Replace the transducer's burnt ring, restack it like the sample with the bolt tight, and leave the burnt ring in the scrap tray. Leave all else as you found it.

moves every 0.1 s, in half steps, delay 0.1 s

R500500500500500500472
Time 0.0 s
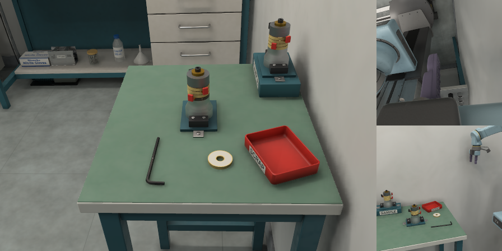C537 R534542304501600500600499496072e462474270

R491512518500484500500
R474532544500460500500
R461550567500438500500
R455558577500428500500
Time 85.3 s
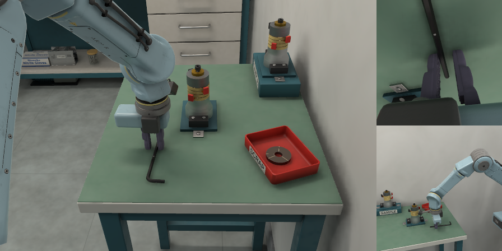C537 R475623401500600500401500511016e444518349

hold
hold
hold
hold
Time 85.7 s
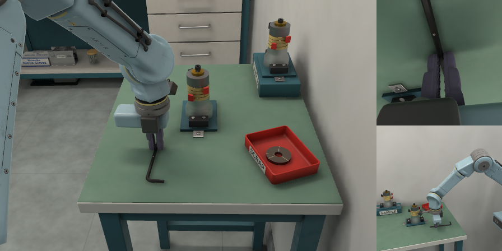C537 R475623401500600500401500511005e444518349

hold
hold
R500474500e507484489
R502448499500498500500e505468477
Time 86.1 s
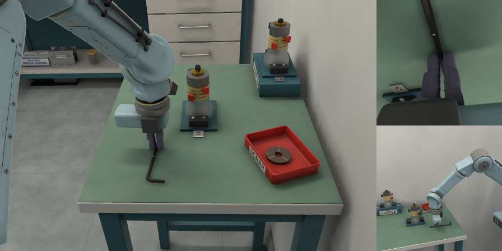C537 R475623401500600500401500511005e444518349

R506438500501482502500
R511448503499464503500
R516458503498446501500
R514466504500436500500
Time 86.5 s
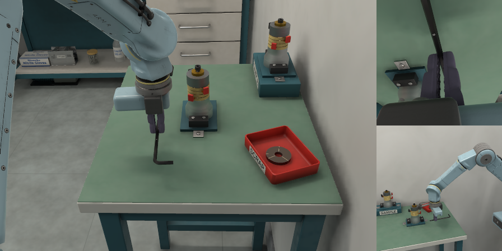C537 R477611401500600500400500492005e447511344

R516472503500432500500
R518470503498430501500
R518470503498432501500
R518468503500432500500
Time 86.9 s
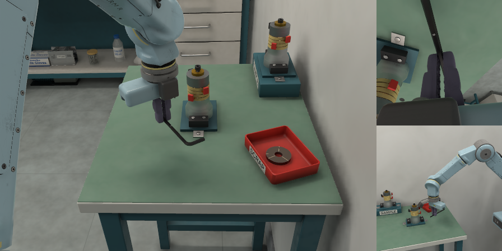C537 R480604402500600500418500443005e453507341

R518470503500432500500
R518470505498430501500
R518468505498430501500
R518470503498432501500
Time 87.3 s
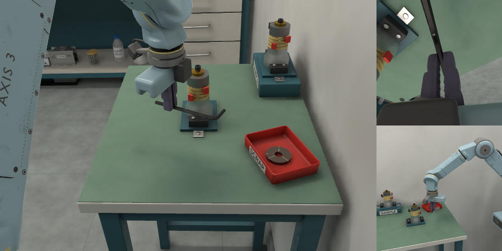C537 R484597402500600500457500410005e460504338

R517470501495434497500
R517472501489438491500
R519474500477446480500
R518476498467452470500
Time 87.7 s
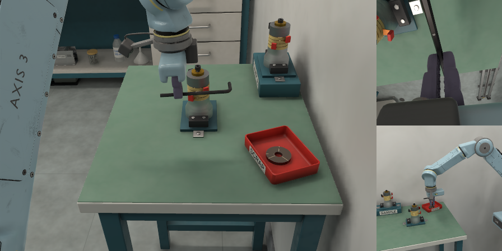C537 R488591403506600495504494400005e464503336

R518476498463452463500
R520474498463454462500
R520474498463456462500
R521474500463454462500
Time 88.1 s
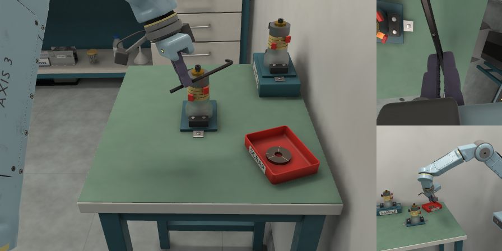C537 R493585402537590477532464412005e457507341

R521474500463454462500
R520472502463454462500
R520472504463454462500
R520470504463454462500
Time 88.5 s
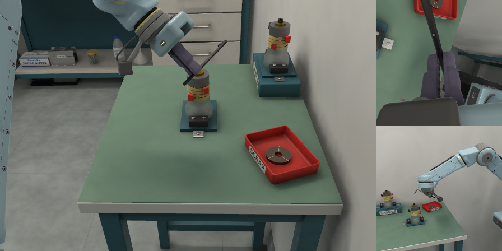C537 R497579402569567473543432440005e447511344

R518470505463454462500
R516470505465454463500e464496493
R515470508465454463500
R515472508463454463500
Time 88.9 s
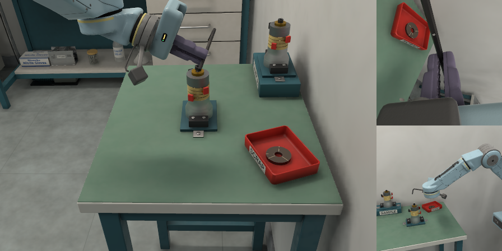C537 R501573404592538488535409476005e437511344

R513478508463454463500
R511480507463454463500
R509484508463454463500
R505494509466458465500
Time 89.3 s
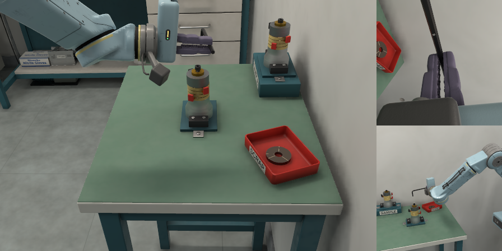C537 R504568406598511515509401511005e430510342

R506518506480474477500
R508538504493490492500
R506530500
R502510499
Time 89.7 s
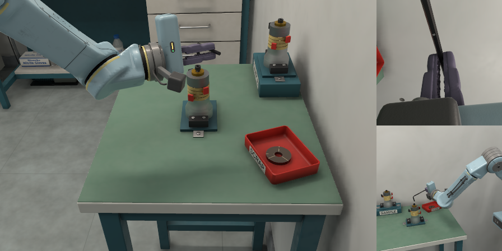C537 R505573407595500530492403524005e426514343

hold
R500500500501500502500
hold
R500500500
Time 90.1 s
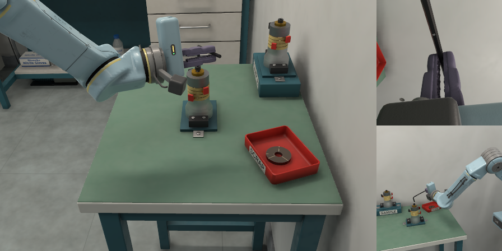C537 R505573407595501530493403524005e426515344

R499508503
R495516504501500502500
R497516503
R499510503
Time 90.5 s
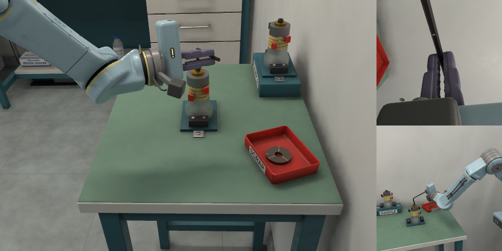C537 R505575407595501530494403524005e426516345

hold
R499502503
R499504503503500501500
R501506502505498503500
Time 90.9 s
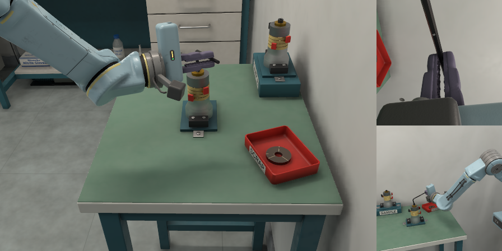C537 R505576408595501530494403523005e426517345

R501514496514498504500
R503524491525500507500
R503530489530500507500
R502530493526500509500
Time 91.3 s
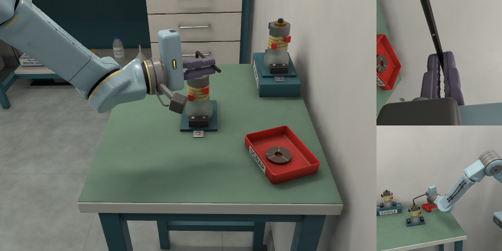C537 R505580406595501531498401510005e426518346

R501520496516500505500
hold
hold
hold
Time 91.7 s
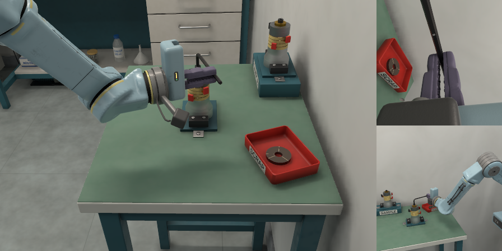C537 R506583405595501531501400500005e427520348

R500502500500500500514
hold
hold
hold
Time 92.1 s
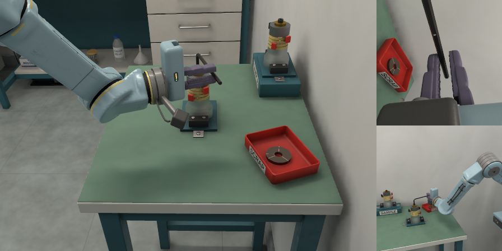C537 R505584405595501530501400500018e427520348

hold
hold
R496504499
R489512497
R482512495497500509500
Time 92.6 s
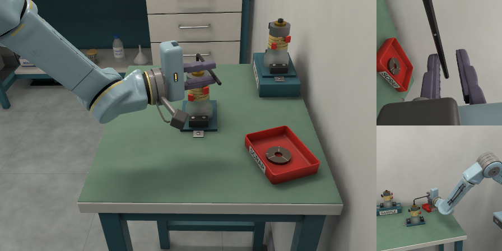C537 R505584405595501531501400500020e427520348

R477504495493500523500
R482494495487502540480
R487492500483502558500
R493488504481500567500
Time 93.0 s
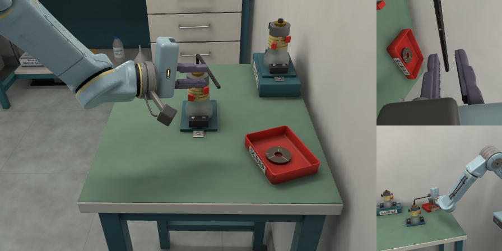C537 R500585404593524529523403508014e430513343

R495486504481500565500
R494488506482500562500
R496488506482500562500
R500492506483500560500
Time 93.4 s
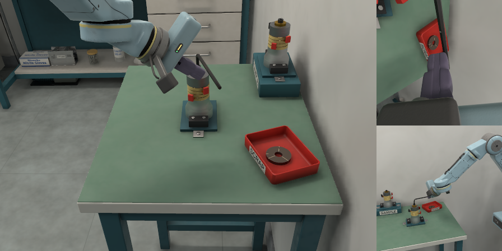C537 R499581405570568522565426520000e448498332

R505494509483500560500
R510496512480500563500
R514498512479500566500
R518500515478502570500
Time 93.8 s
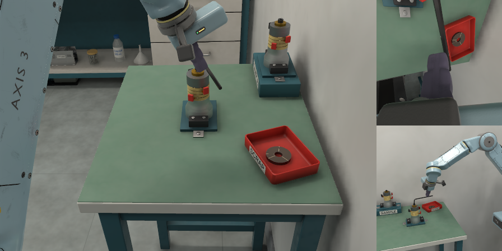C537 R500579407533594511589465528000e468497329

R534506521484500554500
R551516528491500532500
R538532521494500514500
R516544510
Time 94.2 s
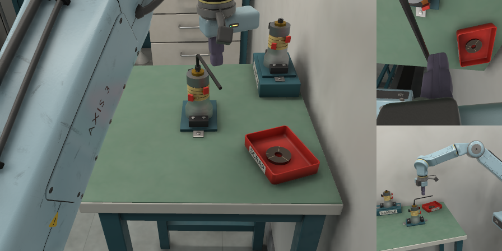C537 R508581412501600501595499530000e486509335

R479532488490502495500
R449512470481502487500
R412500480477500495500
R386500505476500510500
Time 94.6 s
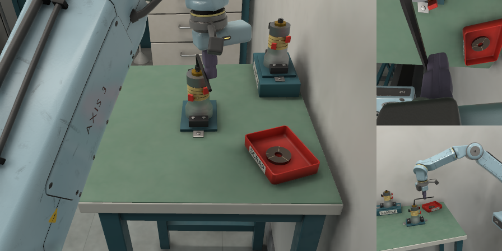C537 R502586409505600491595498530000e484512338

R387504549488502523500
R403504585505504530500
R444502602519504526500
R481502611529502518500
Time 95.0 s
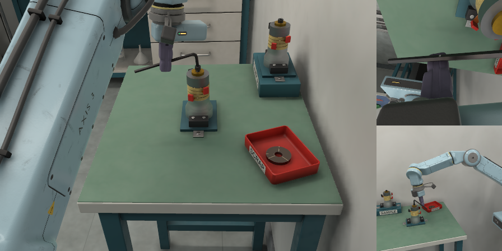C537 R480586421488598488595515529000e476520347

R516502610539504511500
R559504605549506503500
R598502584549506491500
R627500550535506470500
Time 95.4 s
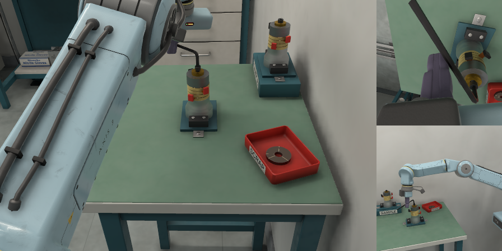C537 R486587444482597517595512530000e478536355

R633498502509506457500
R623498452487506460500
R598496418476504470500e524452469
R559496401472504479500
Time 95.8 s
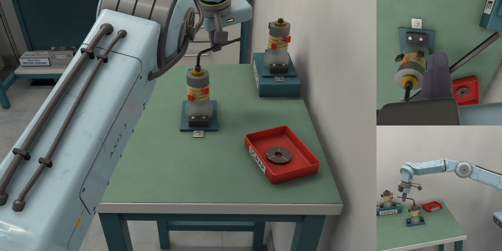C537 R512587441509598520595486528000e484537354

R525498400475504487500
R491498398473504494500
R455498391466504500500
R411498411468502510500
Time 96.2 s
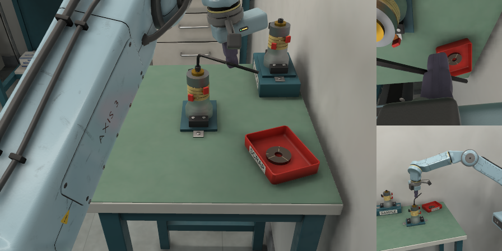C537 R515586419517599500595484528000e485521345

R381500443473502521500
R374500492483504531500
R372502539494504535500
R400502576506504532500
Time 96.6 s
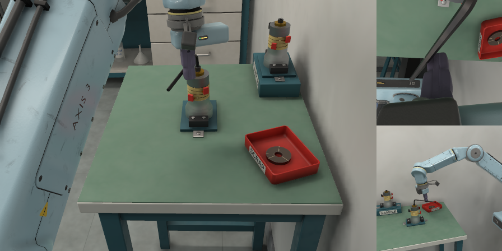C537 R491586411500599483596504528000e477513342

R437502598516502524500
R471502612528502521500
R512504622543504518500
R539504609549506514500
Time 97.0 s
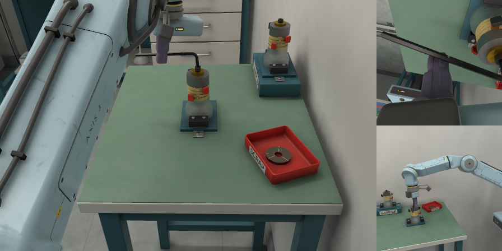C537 R479587432482598498594517528000e476528352

R533500565532504509500
R509500522513502502500
R501498504
hold
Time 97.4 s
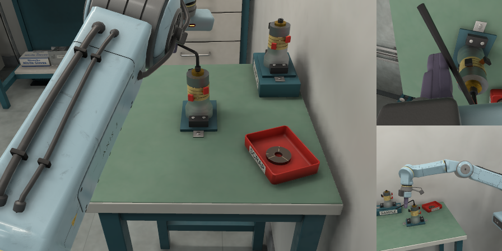C537 R483587443478596517594517529000e480537355

R519500508504502494500
R565500525517504480500
R610500530521506466500
R630500499506506458500
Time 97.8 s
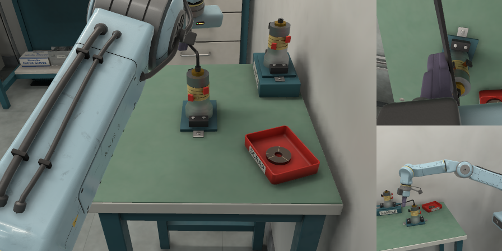C537 R493587447488596525596505528000e481538355

R618500456487504460500
R590498421478504469500
R561498401472504479500e514426460
R522496392469504489500
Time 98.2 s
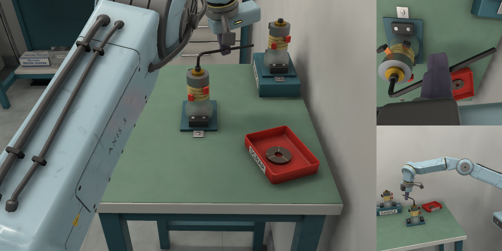C537 R516587436513598516595483526000e484534352

R486498391469504495500
R450500396469504501500
R414498414470502510500
R384500445473502521500
